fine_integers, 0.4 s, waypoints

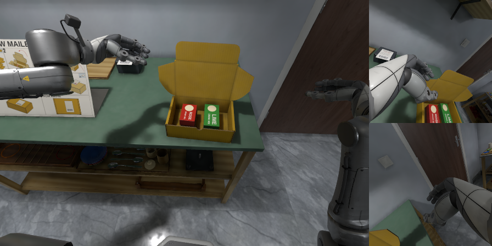R 592 -331 225, 65 59 -48, 67 -74 -1, 37, tips 14 24 134, 25 77 135, 6 78 136, -11 78 131. L 619 197 281, 13 -89 -44, -99 -16 4, 38, tips 14 -24 134, 25 -78 136, 6 -78 135, -12 -78 131. Base. Camera 131 10 561, 64 8 -76, 12 -99 0
59153,-33080,22528,-22682,-8621,-13366,3735,1419,2397,13422,2477,7732,13512,633,7772,13564,-1100,7821,13108,61919,19731,28122,16878,-13948,10144,3807,1413,-2356,13412,2452,-7781,13561,623,-7785,13539,-1163,-7817,13099,0,0,0

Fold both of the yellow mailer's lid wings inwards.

60317,-31897,22460,-21599,-9335,-13253,3580,1419,2597,13422,2473,7741,13531,632,7767,13567,-1100,7621,13108,63072,20248,27588,16320,-14014,9990,3483,1413,-2656,13412,2452,-7580,13561,583,-7746,13535,-1163,-7617,13099,2,-57,5
